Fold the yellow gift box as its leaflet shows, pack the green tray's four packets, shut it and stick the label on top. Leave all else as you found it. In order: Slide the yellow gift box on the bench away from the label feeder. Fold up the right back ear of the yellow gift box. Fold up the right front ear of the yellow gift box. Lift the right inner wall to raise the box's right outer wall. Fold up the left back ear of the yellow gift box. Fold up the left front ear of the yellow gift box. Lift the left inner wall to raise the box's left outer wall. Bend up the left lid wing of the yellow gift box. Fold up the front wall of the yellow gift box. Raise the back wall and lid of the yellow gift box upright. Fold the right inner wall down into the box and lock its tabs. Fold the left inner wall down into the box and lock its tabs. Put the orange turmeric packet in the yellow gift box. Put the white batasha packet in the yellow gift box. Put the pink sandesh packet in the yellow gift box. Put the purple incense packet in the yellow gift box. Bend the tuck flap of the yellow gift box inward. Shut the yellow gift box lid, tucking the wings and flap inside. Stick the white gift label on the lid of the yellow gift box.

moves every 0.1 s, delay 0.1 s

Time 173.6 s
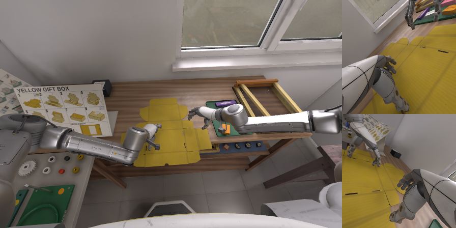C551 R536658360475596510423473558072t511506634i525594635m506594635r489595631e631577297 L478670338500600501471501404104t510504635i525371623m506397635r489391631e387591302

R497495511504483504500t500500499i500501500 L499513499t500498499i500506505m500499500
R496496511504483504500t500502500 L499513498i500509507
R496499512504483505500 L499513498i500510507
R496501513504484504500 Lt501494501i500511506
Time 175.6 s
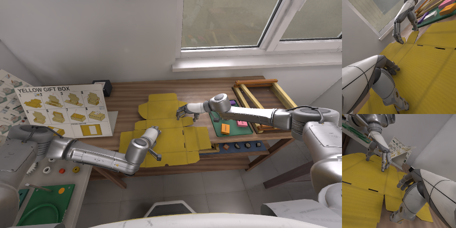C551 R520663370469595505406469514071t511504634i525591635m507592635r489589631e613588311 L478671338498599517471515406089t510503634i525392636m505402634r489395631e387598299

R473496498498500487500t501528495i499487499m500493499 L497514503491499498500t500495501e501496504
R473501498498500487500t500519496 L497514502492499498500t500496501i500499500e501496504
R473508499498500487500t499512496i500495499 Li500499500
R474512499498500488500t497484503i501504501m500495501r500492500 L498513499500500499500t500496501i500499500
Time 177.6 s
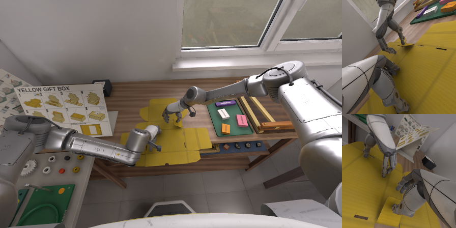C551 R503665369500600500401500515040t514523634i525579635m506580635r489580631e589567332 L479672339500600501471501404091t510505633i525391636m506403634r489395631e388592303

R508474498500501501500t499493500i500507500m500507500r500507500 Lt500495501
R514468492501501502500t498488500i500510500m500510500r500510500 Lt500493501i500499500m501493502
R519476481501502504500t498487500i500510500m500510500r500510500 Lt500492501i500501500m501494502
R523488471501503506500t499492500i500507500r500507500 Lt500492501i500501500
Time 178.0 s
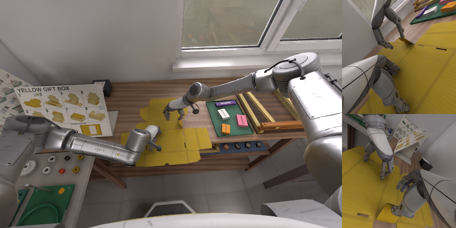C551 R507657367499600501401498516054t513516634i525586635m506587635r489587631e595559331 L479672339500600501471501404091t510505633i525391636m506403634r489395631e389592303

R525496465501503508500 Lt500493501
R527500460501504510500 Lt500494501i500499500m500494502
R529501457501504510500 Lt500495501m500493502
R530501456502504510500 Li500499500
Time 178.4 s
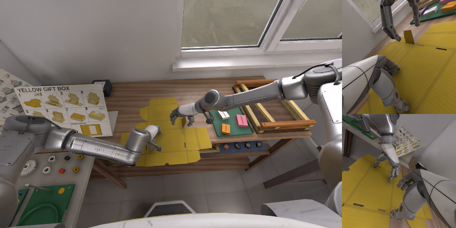C551 R516653353487599504403487520069t512508634i525593635m506593635r489594631e614560320 L479672339500600501471501404091t510505633i525391636m506403634r489395631e388592303

R529502456502504510500 Lt500496501
R528502459502504510500 Lt500495501
R524502463501504509500 Lt500494501
R520506470501503507500 Lt500492501i500501500m501494501
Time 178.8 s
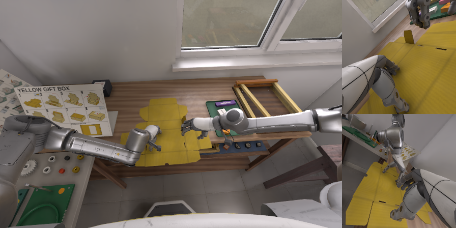C551 R528653334473596509407472525069t512508634i525593635m506593635r489594631e635573296 L479672339500600501471501404092t510505633i525391636m506403634r489395631e388592303

R514512478501502505500 Lt500492501
R509519486500502503500 Lt500492501
R505526493500501502500 Lt500494501
R501530498 Lt500495501m501494502
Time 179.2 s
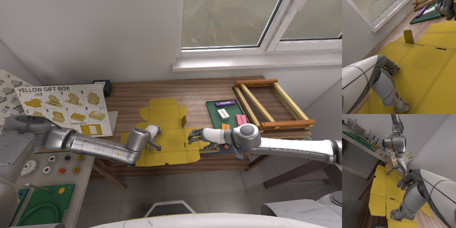C551 R535657324466593511411464528069t512508634i525593635m506593635r489594631e642584276 L479672340500600501471501404091t510504633i525391636m506403633r489395631e388592304

R500531499 Li500499500
R498527500 Lt500496501
R497521500 Lm501493502
R493514500
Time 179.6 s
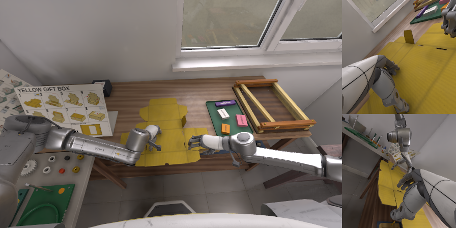C551 R535670324465593511411463528069t512508634i525593635m506593635r489594631e638596270 L479672340500600501471501404092t510505633i525390636m506403633r489395631e388592304

R488509499 Lt500493501i500501500
R486504499 Lt500491501i500503501m500494502
R487500499 Lt500490501
R490495499 Lt500492501i500501500
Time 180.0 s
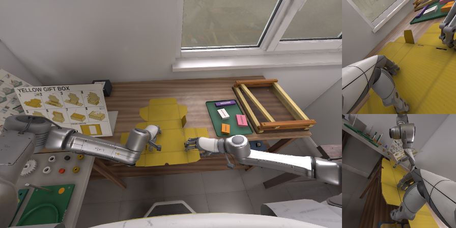C551 R531675323465593511411464528069t512508634i525593635m506593635r489594631e635601271 L479672340500600501471501404092t510505633i525390636m506403633r489395631e388592304

R493492499 Lt500493501m501493502
R495488499t500501500 Lt500494501i500499500
R495483499t500503500 Lt500495501
R490479499499500498500t500503500i500497500m500497500r500496500
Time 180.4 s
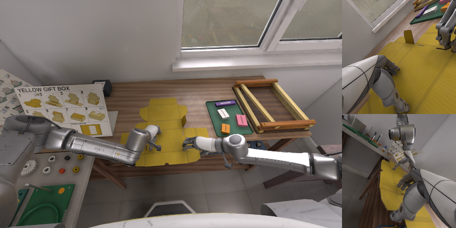C551 R528671323465593511411464528071t511506634i525593635m506593635r489594631e635598275 L479672340500600501471501404091t510505633i524392636m506403633r489395631e388592303

R483478499498500494500t500506500i500498500m500499500r500494500
R477480499497500492500t501516500i500493500m500497500 Lt500496501i500498500
R476486499496500490500t502527497i499487499m500494499
R475492498496499488500t501524497i499488499m500494499e455448573
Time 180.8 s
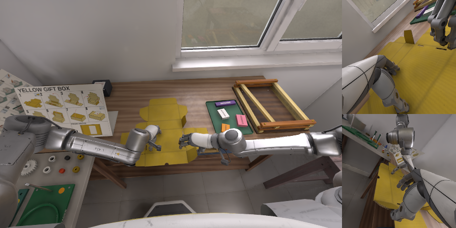C551 R522663323472596509409470529063t512512634i525590635m506592635r489589631e632583294 L479672340500600501471501404092t510505633i525391636m506403634r489395631e388592304

R475498498496499487500t501525494i499488498m500493499e445454567
R474504498496500486500t499510498i500496500m500498500e437464558
R472511497496500486500t498503500i500499500e433476548
R476513498497500489500t496481504i501505501m500496501r500492500e441484535
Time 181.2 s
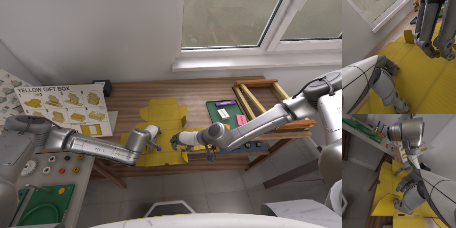C551 R512662321489599503405489531024t517539630i524575634m506584634r489588631e611564322 L479672339500600501472501404092t510505633i525390635m506404634r489395631e388593303

R487508498498500494500t496479504i501504501e465492518
R496502499t497480503e489498505
Rt498489501e500501500
Lm500492502
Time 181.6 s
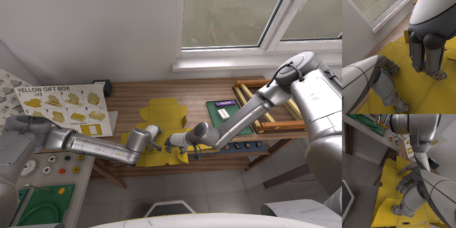C551 R506666321500600500405500531048t513516635i525580635m506580635r489580631e596560331 L479672339500600501472501404092t510505633i525390635m506403634r489395631e389593303

Rt500499500
Rt500502500
Rt501505500
Rt501506499
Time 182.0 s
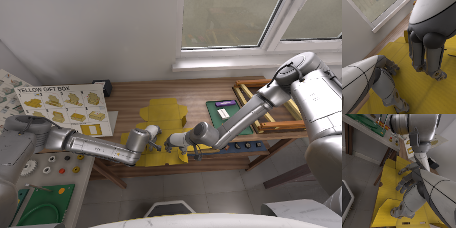C551 R506666321500600500405500531051t512513635i525580635m506580635r489580631e595560331 L479672339500600501471501404092t510505633i525390635m506403634r489395631e389593303

Rt501507499
Rt501507499
Rt501506500
Rt501505500
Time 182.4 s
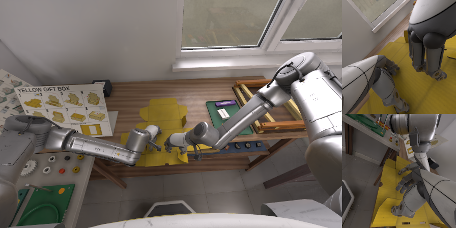C551 R506666321500600500405500531045t513519634i525580635m506580635r489580631e595560331 L479672339500600501471501404092t510505633i525390635m506403634r489395631e388592303

hold
hold
R506482501t500501500i500501500m500501500r500501500
R515466503501500501500t500497500i500504500m500504500r500504500
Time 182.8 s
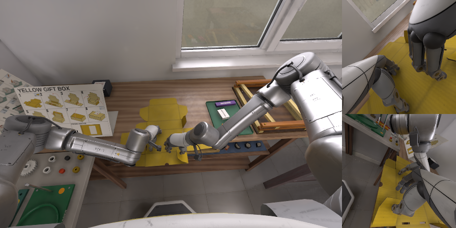C551 R506666321500600500405500531041t514523634i525580635m506580635r489580631e596560331 L479672339500600501471501404092t510505633i525390635m506403634r489395631e388592303

R525470506501500504500t499492500i500508500m500507500r500508500
R534482509502500507500t498489500i500510500m500510500r500510500
R542492512503500510500t498489500i500510500m500510500r500510500
R547499514503500511500i500506500
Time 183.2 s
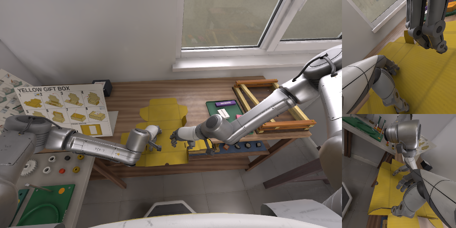C551 R516654323494600502405494531055t513516634i525588635m506587635r489588631e612552323 L479672339500600501471501404092t510505633i525390635m506403634r489395631e389593303

R548502515503500511500
R546502514503500510500
R545502514503500509500
R544502514503500509500
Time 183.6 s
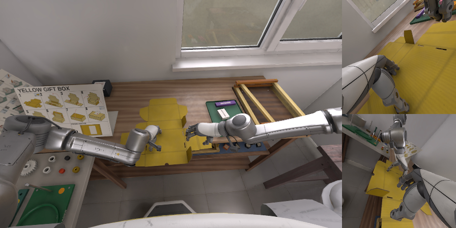C551 R534653329478597507407477530069t512509634i525593635m506594635r489594631e637566294 L479672339500600501471501404092t510505633i525390635m506403634r489395631e388592303

R539505512503501509500
R530509509502501507500
R520516506502501505500
R510523504
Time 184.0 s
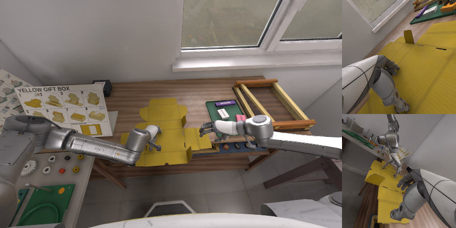C551 R550655335466594510411465529069t512509634i525593635m506594635r489594631e645578272 L479672340500600501471501404092t510505633i525390635m506403634r489395631e388592304

R504529502
R501532501
R499530499
R497522499
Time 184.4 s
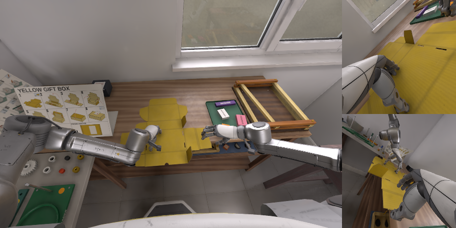C551 R554667336464593512412462529069t512509634i525593635m506594635r489594631e642589268 L479672340500600501471501404092t510505633i525390635m506403634r489395631e388592303

R493515499
R489510499
R487505499
R487500499500500500500
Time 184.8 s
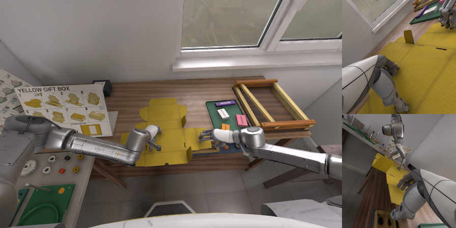C551 R551674335464593512412462529069t512509634i525593635m506594635r489594631e639595269 L479672340500600501471501404092t510505633i525390635m506403634r489395631e388592303

R489496499
R492493500
R494488500
R496483500
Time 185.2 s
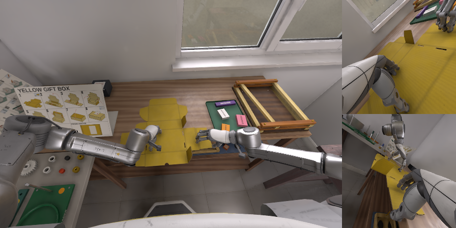C551 R547673335464593512412462529070t511507634i525593635m506594635r489594631e639595270 L479672340500600501471501404092t510505633i525390635m506403634r489395631e388592303

R494477501
R489470502t501503500
R483466504500502500500t501504500
R480466506500506500500
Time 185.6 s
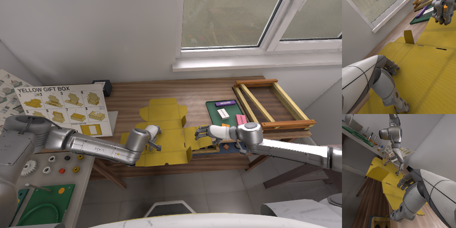C551 R544664335464593512412463529071t511506634i525593635m506594635r489594631e641588273 L479672340500600501471501404092t510505633i525390635m506403634r489395631e388592303

R478468507500508500500
R475471508500510501500t501504500
R472474508501511503500
R470478508502511504500
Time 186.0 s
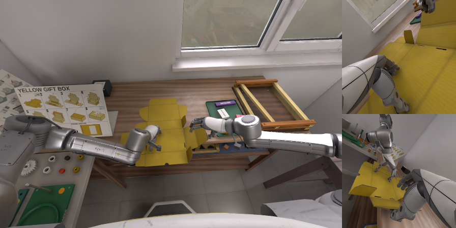C551 R535650339466593516416462539069t512508634i525593635m506594635r489594631e641580281 L479672340500600501471501404092t510505633i525390635m506403634r489395631e388592303

R469482507502511504500
R468486506503511504500
R467491505503511503500
R467496503502511503500
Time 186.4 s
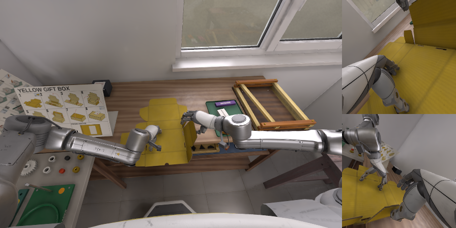C551 R522641342464590525426456551068t512509634i525593635m506594635r489594631e636583287 L479672340500600501471501404092t510505633i525390635m506403634r489395631e388593303

R467500502502511502500
R467504501502512501500t500501500
R466508499502512501500e466537511
R466513498501512501500t500501501e462539508
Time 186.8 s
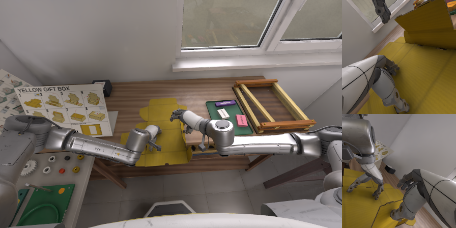C551 R508641344466588533437453562068t512509634i525593635m506594635r489594631e626596293 L479672340500600501471501404092t510505633i525390635m506403634r489395631e388593303

R473512499501510500500e468531505
R487507500
hold
R500501500500500500500t500500499
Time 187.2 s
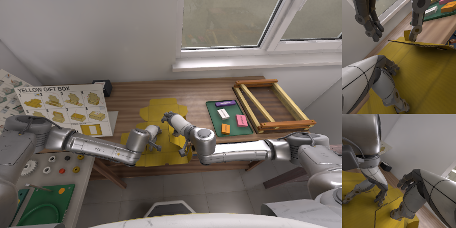C551 R498645344470588538446452569068t512510635i525593635m506594635r489594631e614608296 L479672339500600501471501404092t510505633i525390635m506403634r489395631e389593303

hold
R503490500t499494499i500504500m500504500r500504500
R508471501t498489500i500508500m500508500r500508500
R509463501t498486500i500510500m500510500r500510500e512476511
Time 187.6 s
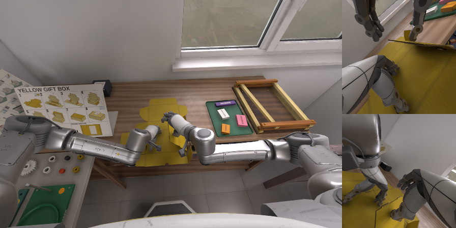C551 R499644343470587538446452569070t512508634i525594635m506595635r489595631e614607296 L479672339500600501471501404092t510505633i525390635m506403634r489395631e388593303

R507469501t498488499e509478511
R506478501499501499500e506483509
R505484500497502498500t500500499e503486509
R505492500494503497500t501504501e499487510
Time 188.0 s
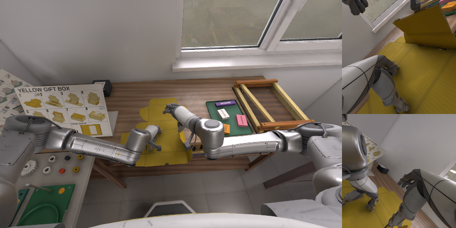C551 R502630344471588538446452570095t509493633i525604635m506604635r489605631e618598300 L479672340500600501471501404092t510505633i525390635m506403634r489395631e388593303

R504503499491505495500t501504501e495490512
R503511499489506493500 L497507498t500497500
R502516499488507492500t500502500 L497496498t500498500i500501500r500499500
R502518498488507492500 L492482504t501496500i500504500m500504501r500504500
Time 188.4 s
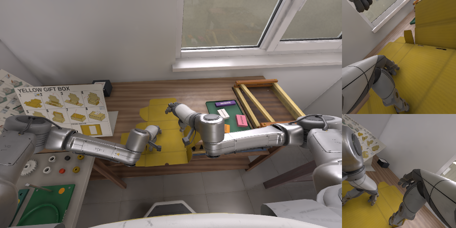C551 R505631343479594528449465578092t510497634i525604635m506605635r489605631e616594305 L479672339500600501471501404091t510504634i525390635m506402634r489395631e388593303

R502519497487507492500 L484467513500501499500t501494500i500507500m500505500r500508500e483470503
R503525496487508491500 L477465518502505498500t501494500i500509500r500506500e475463499
R503532497487508491500 L475473519505510496500t501494500i500510500m500503500r500505500e471468490
R502539498490506494500 L477483518506514495500t501495500i500505500r500505500
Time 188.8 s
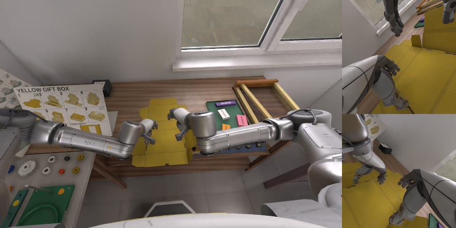C551 R507641341493599510455488589090t510498634i525604635m506605635r489605631e610594309 L473661343502600502469503405080t511497634i524398635m506403635r489401631e381582302

R501545499495503497500e492517494 L480490516506516494500i500505500r500504500
R501548499e494520489 L484494513506516494500t500492500i500504500m500502500
R501546499e495521487 L485497512507516494500t501480499i500511500m500506499
R501538498e496519488 L485498511507516494500t500499500i500501500m500501500
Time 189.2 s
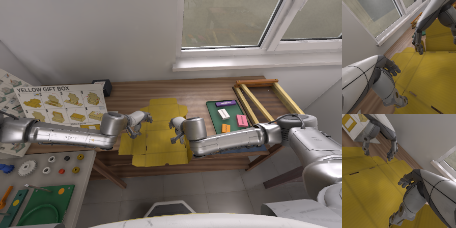C551 R508660340500600501460499592091t510498634i525604635m506605635r489605631e607601307 L465656351511599510449514415069t512491634i524406635m506406635r489406631e371574295

R500526499e497513492 L485498511506517494500t499507500m500498500
R500517499 L485499512506517494500
R500514499 L486499512506516494500
R501514498 L486499512507515494500
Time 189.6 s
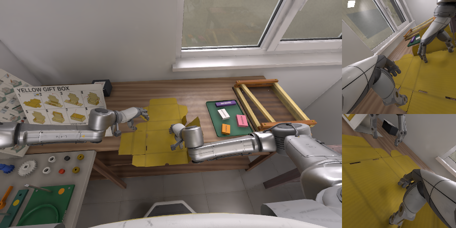C551 R508672341499600501460498592091t510497633i525604635m506604635r489605631e605607304 L459655357522596515431527433067t512490634i524407635m506407635r489406631e365576288

L486500512507516494500
Rt500502501 L487505512506515494500
Rm501503502 L489510512505514495500
R503513496503500501500t500503501 L493516509504510496500
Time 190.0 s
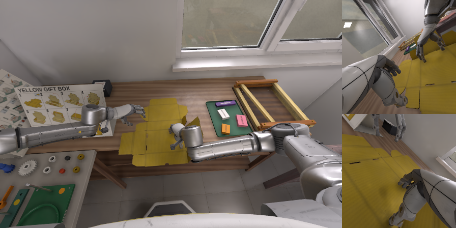C551 R507672342500600501460499591091t510496633i525604635m506603634r489605631e605607305 L453655363534592518420539454069t512491634i524407635m506406635r489406631e365583284

R503512494509500501500 L498521504502505498500
R503512492514500502500m502505502 L502522501
R503512491516500503500t501504501e503521476 L504518500
R503513493513500502500 L506514500
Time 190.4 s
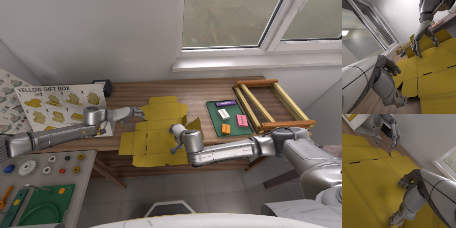C551 R508671341500599512460489591091t510497634i525604635m506603635r489605631e605610301 L451663365540590517418544464069t512491634i524407635m506406635r489406631e370591284

R502514497507500502500m502504501 L509511501
R501515499 L510507501
R501515500501500501500m502502501 L511503501
Rt500499500 L511500501m500501500
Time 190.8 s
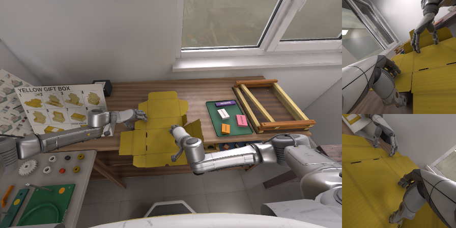C551 R508671340499597523460478589089t510500634i525604635m506606636r489605631e606613298 L454668366539590518418543463069t512491634i524407635m506406635r489406631e373595286

L510496501
R501515501499500501500m502501501 L514490502498500503500t500498500i500503500m500503500r500504500
R501515502495500501500t500498499 L521483502495501510500t500494500i500502500m500501500r500506500
R501516502492500501500 L527482502494501514500t501481500i500507500m500503500
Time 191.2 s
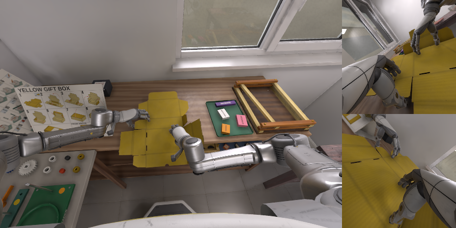C551 R508671340499598522460480589090t510499634i525604635m506605636r489605631e606613299 L459666366537591517417541463072t511496633i524407635m506408635r489407631e374593289

R502516502490500501500m503501500 L530487503494500514500t502469497i500513499m500506499
R502515502490500501500 L528493503494500514500t501475497
R502515502491500501500 L526498502494500513500t501474494i499512498m500507499
R502515500494500501500 L526504502494500513500t499490498i499504500m500502500
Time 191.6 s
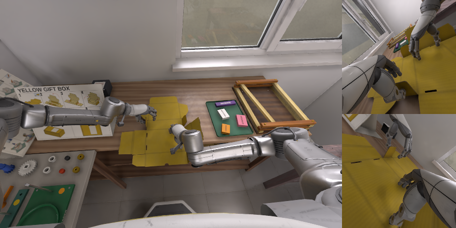C551 R507672341500600507460494591091t510497633i525604635m507605635r489605631e604609303 L469662367518598508410519461038t515471632i524420635m506414634r489412631e381572307

Rt500501501 L527511502494500512500t499490498i500510499m500511500r500503500
L522510502496500509500t496521505i501495502m500504502r500508500
Rm502503502 L510505501499500505500t495525504i501494501m500502501
Rt500502501 Lt495526503
